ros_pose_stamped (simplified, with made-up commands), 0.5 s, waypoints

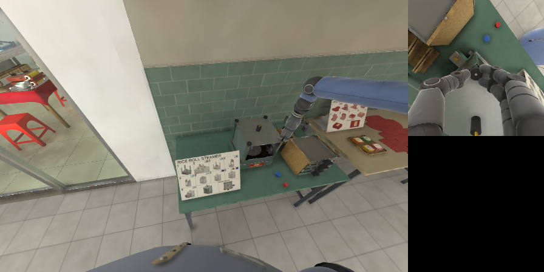R 814 -466 316, 0 1 -100, -84 54 0, 17, tips 0 -23 176, 15 17 178, -15 15 178. Base. Camera 139 -1 973, 70 7 -72, 10 -100 -1
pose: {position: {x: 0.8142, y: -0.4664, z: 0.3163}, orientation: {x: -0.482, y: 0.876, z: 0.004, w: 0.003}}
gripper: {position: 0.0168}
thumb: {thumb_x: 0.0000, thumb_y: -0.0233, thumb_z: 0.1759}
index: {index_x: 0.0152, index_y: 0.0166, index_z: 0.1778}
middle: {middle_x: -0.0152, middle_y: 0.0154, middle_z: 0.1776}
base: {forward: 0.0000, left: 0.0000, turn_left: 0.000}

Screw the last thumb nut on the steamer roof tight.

pose: {position: {x: 0.8137, y: -0.4671, z: 0.3177}, orientation: {x: -0.030, y: 1.000, z: 0.005, w: -0.001}}
gripper: {position: 0.0017}
thumb: {thumb_x: 0.0000, thumb_y: 0.0053, thumb_z: 0.1629}
index: {index_x: 0.0152, index_y: -0.0071, index_z: 0.1669}
middle: {middle_x: -0.0152, middle_y: -0.0071, middle_z: 0.1677}
base: {forward: -0.0001, left: 0.0000, turn_left: 0.000}
